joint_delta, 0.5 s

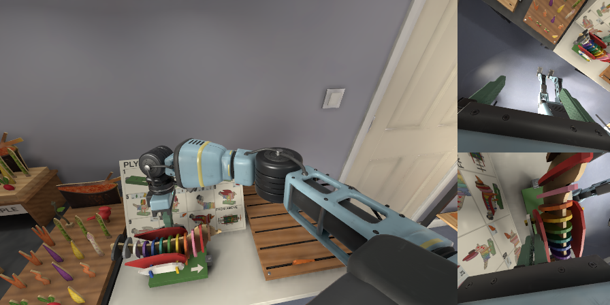R joints 99 10 -89 61 -85 90 -20, 541 -51 119, -21 7 -98, -92 33 22, 5. L joints 7 132 38 111 137 -94 41, 344 304 460, 0 0 -100, 0 -100 0, 110. Torso joints 476. Base. Head -28 32. Camera 144 -42 599, 74 -40 -53, -48 -88 0

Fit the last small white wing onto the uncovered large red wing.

R495493504473510506480495 B500500500
